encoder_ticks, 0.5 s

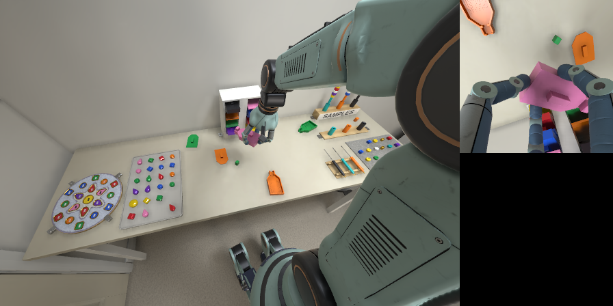R joints 11 -2 114 7 51 -43, 392 -61 175, 13 3 -99, 87 47 13, 47, tips 0 -17 147, 34 18 151, -34 19 151. Torso joints 170. Base. Camera 49 183 612, 57 -22 -79, -37 -93 0
2176,2022,3349,2128,2623,1554,47,0,-17,147,34,18,151,-34,19,151,170,0,0,2048

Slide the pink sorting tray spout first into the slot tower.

2241,2006,3301,2124,2633,1877,32,0,-15,147,28,16,150,-27,16,150,170,0,0,2048
